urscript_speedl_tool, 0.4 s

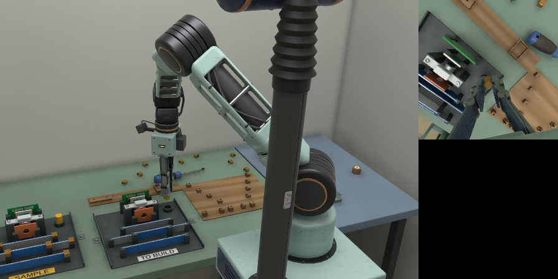R -98 731 1228, 0 100 0, 20 0 98, 17. Base. Camera 803, 1 43 90, 100 -3 0

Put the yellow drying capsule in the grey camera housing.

speedl(in_tool([-0.011, -0.027, 0.023, -0.01, 0.00, -0.14]), a=5)
rq_move(255)
set_base([0.000, 0.000, 0.000])
